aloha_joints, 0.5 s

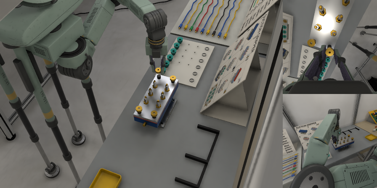R joints -98 111 64 123 58 98 -150, 525 166 992, 0 0 -100, -89 -45 0, 23. Torso joints 605. Base. Camera 1073 -720 2029, -39 53 -75, 85 52 -8
[-1.710, 1.939, 1.116, 2.155, 1.013, 1.716, -2.611, 0.19, 0.605, 0.000, 0.000, 0.000]

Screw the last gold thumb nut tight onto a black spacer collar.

[-1.712, 1.934, 1.123, 2.163, 1.019, 1.709, -2.611, 0.07, 0.605, 0.000, 0.000, 0.000]
